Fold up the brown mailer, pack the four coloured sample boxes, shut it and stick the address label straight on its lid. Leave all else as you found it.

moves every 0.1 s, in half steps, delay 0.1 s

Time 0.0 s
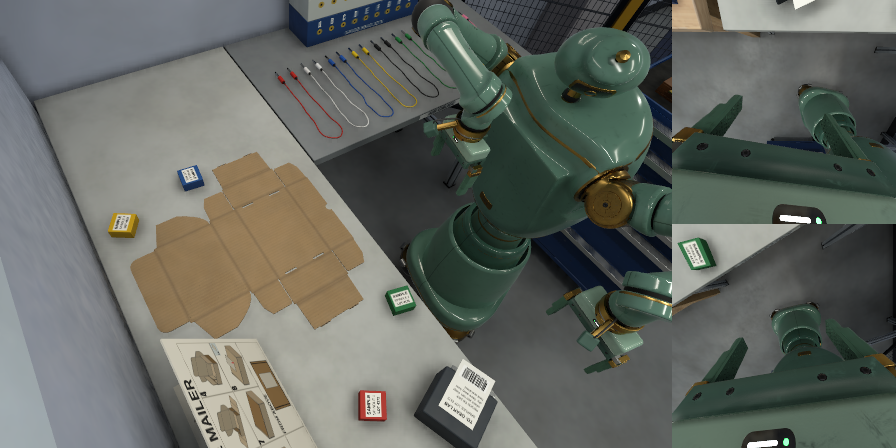C557 R580679403500600500464500593110e564629474 L630690311499600500463500593110e701625328

hold
R502500500
R504502498498500498500
R508504494496500492500
R514508490494500486500e494508502 L502498502
R520512484490502482500e492510504
R528512480488502478500e488518502
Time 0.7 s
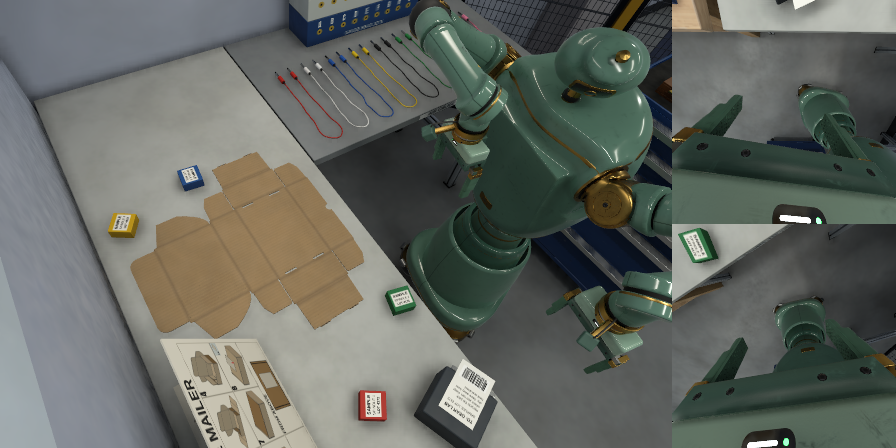C557 R582680401507600497464505593110e563631474 L630690311499600500463500593110e701625328

R534512476486504470500e484524504
R540510470482508464500e482528506
R544506464478512458500e480530512
R546500458478516452500e478538510
R546490452476520446500e478540510
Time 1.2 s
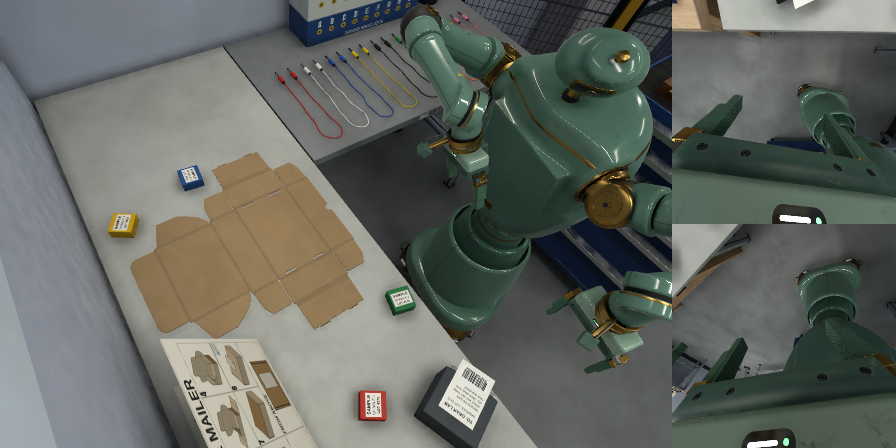C557 R592683393536591481476529593110e559636475 L631690311499600500463500593110e701625328

R544480446476526440500e476546512
R536470444476534436500e478546512
R522462440478540430500e476556516
R500454434482548424500e478556516
R476452432486556420500e478564520
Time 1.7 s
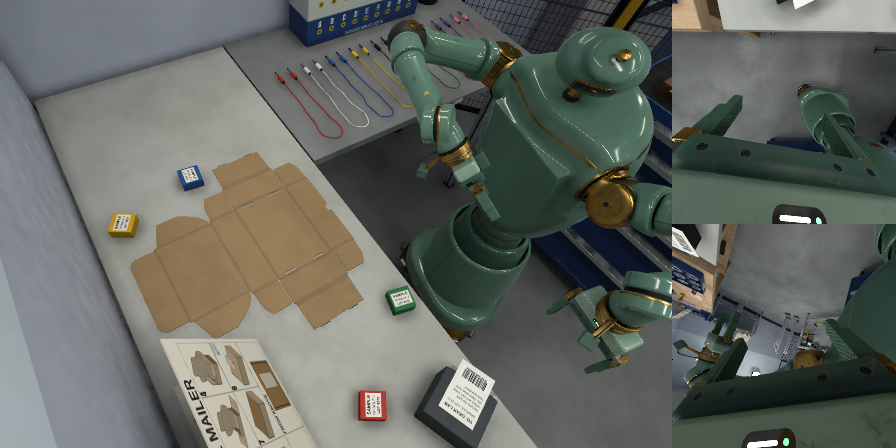C557 R600676378568554450525547585110e554647477 L631690311499600500463500593110e701625328

R448456432490562418500e480566522
R418468436496568414500e484564520
R390490442504572412500e486570524
R366522454512576410500e490572522
R352556470520578410500
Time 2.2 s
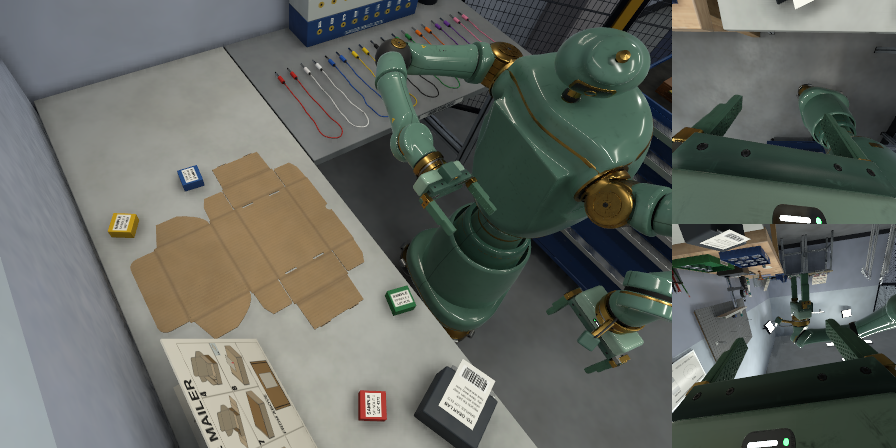C557 R581669361548507413587503548110e549663482 L631690311499600500463500593110e701625328

R346594490528580412500
R352630514534580414500e498572528
R362660538540578414500e502572530
R378674564544576418500e504564530
R388666586544578422500e506550532
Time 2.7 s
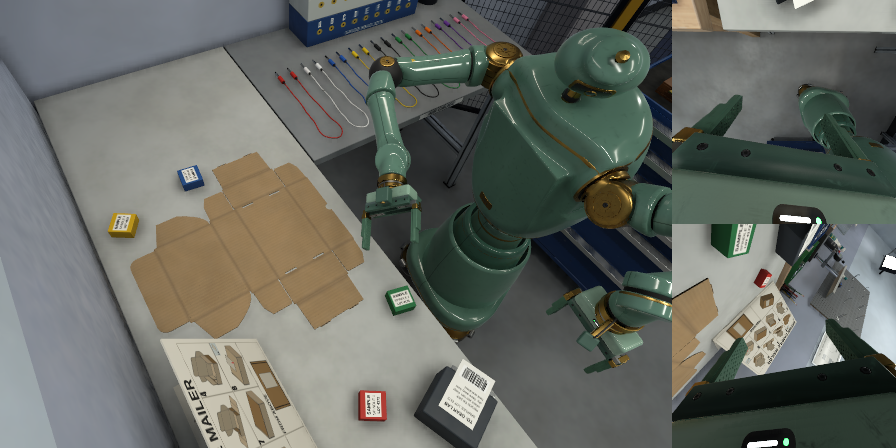C557 R543699363488521403569432476110e549681489 L630690311499600500463500593110e701625328

R398650608542578428500e506540532
R408630624540578432500e506532534
R424612634538576438500e506526532
R438632652542576438500e508528534
R494504502500500498500 B500500500
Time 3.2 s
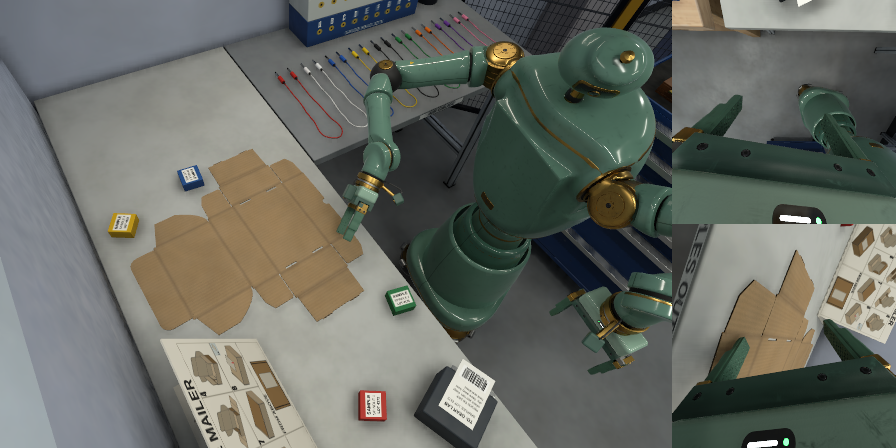C557 R524722382462556427506422437105e550689496 L632690310499600500463500593110e701625328

hold
R494508504502500498494
hold
L500498500
R498504500
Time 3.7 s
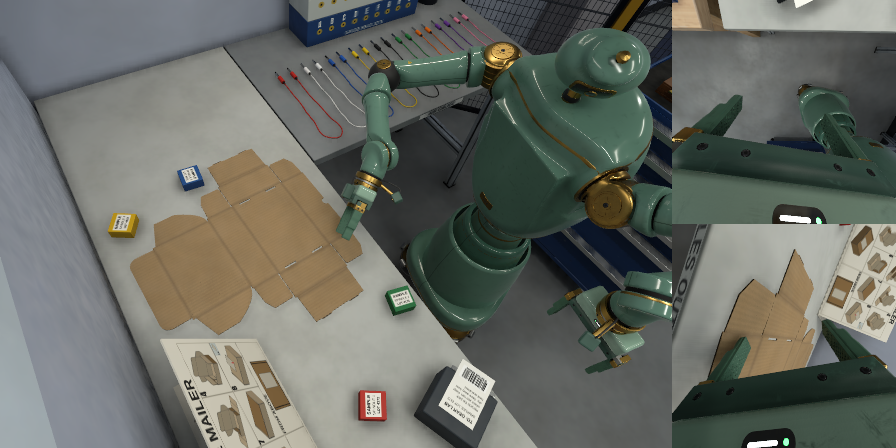C557 R523722383463556426505422438101e550689496 L631690311499600500463500593110e701625328

R498498500e504496498 L500492500e500486504
R498486500500500502500e508488498 L502480500e500470508
R500468500e512472500 L502468502e500454510
R504452500e514460500 L502458502500500502500e500446510
R502444502e514450500 L502448502e500442510
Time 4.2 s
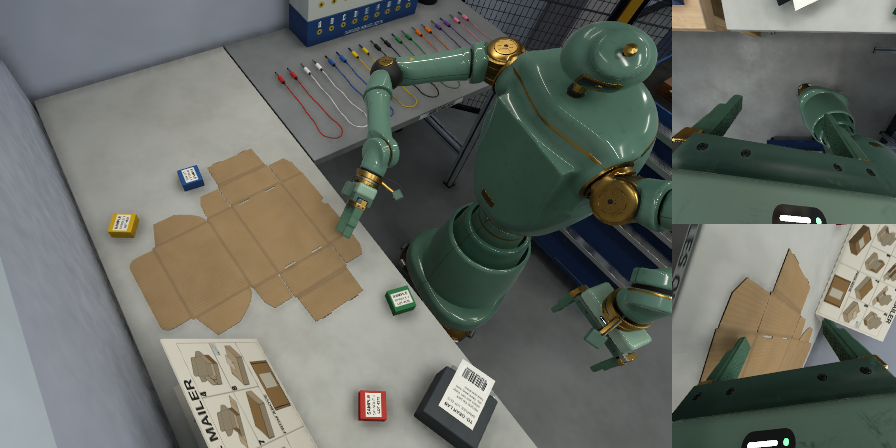C557 R523718383463556426505422438101e551686496 L631686311499600500463500593110e701619329

R500444502e514448500 L502444500e500444508
R500452500e514452498 L500450502e500450504
R500458500e514456498 L500458500e500454502
R502458500e512456498 L502458500e500454502
R502456500e512454498 L502456500e500454502
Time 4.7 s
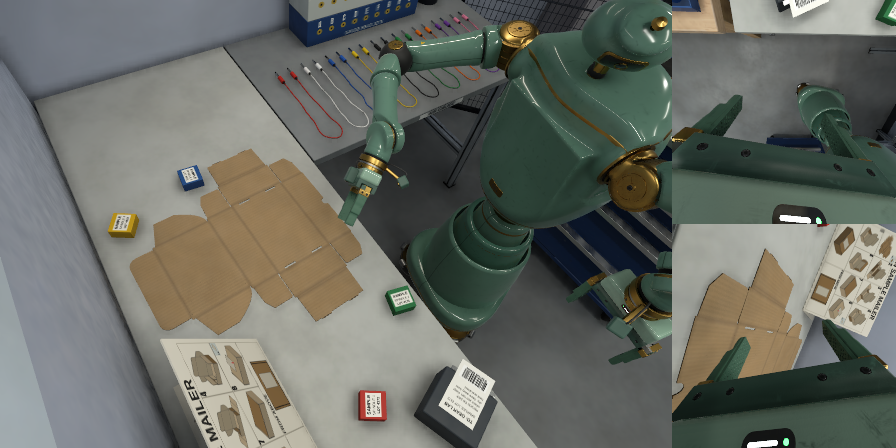C557 R523705383463556426505422438101e554673495 L632673311499600500463500593110e701605331

R502458500e512456498 L500458502e500456500
R500458502e512456498 L500460500e498456500
R500458502e512456498 L500460500e498456500
R500458502e512456498 L500458500e498456500
R500458500e512456498 L500456500e498456500
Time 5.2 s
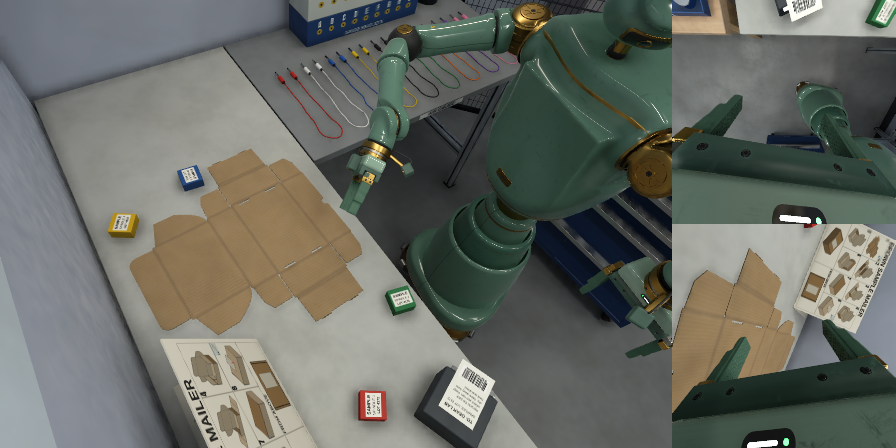C557 R523695383463556426506422438101e558661495 L631663311499600500463500593110e700594331

R500458500e512458496 L500456500e498456500
R500458500e512458496 L500458500e498456500
R502458500e512458496 L498458500e498456500
R500464502e512460496 L500462502e496458498
R500474502e512468496 L500472502e496462496
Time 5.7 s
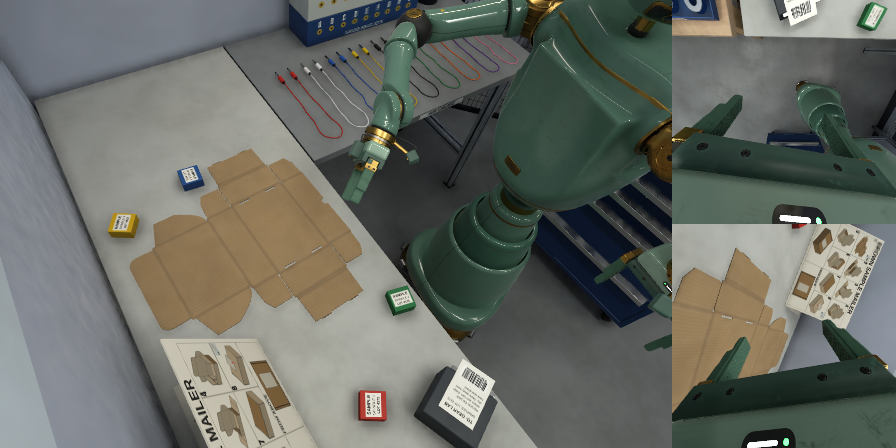C557 R523683382463556426505422438101e561650494 L631651310499600500463500593110e700582331

R500488500 L500484500500500498500e496476496
L500496500
R500500500
hold
hold
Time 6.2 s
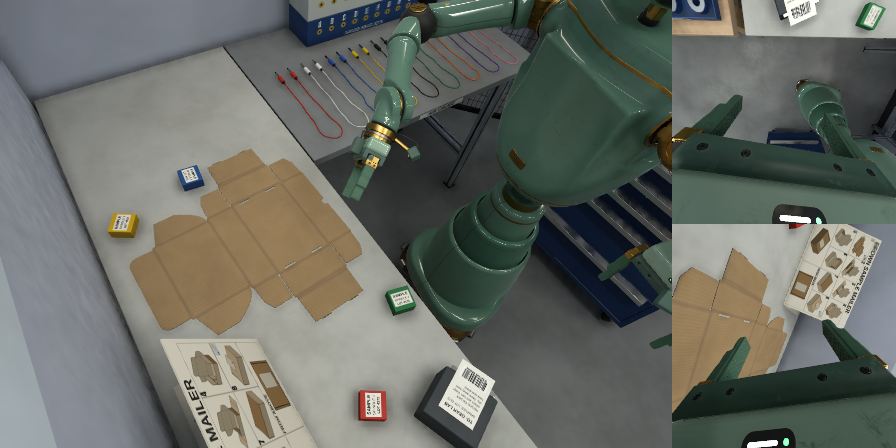C557 R523681382463556426505422438101e562646494 L631648310500600500463500593110e699577331

hold
hold
L500498500 B502499501
B505498501
B508497502
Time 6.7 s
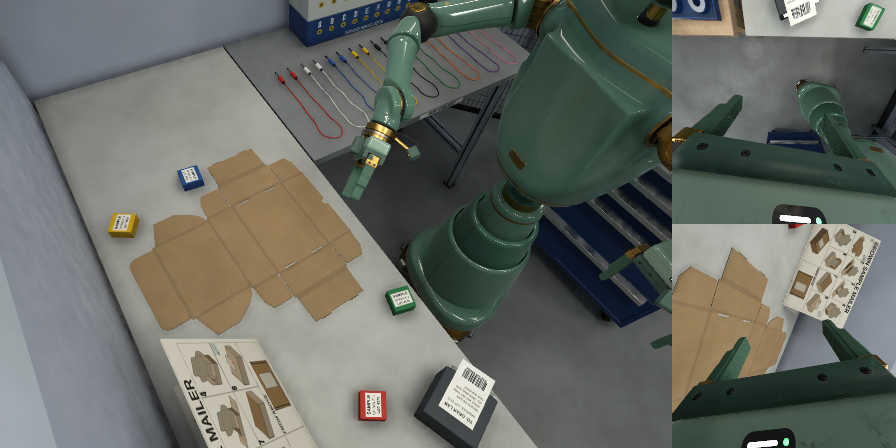C557 R523681382463556426506422438101e562646494 L631648310500600500463500593110e699577331

B510496502
B512494503
B514493504
B517493505
B519492505
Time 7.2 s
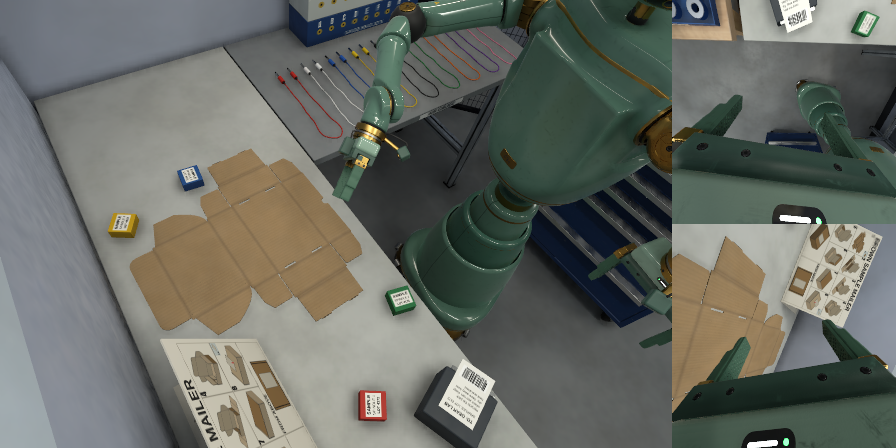C557 R517681381464556426506422438101e555646493 L626648310500600500462500592110e694577331

B522491505
B523490505
B525490506
B526489507
B527488507
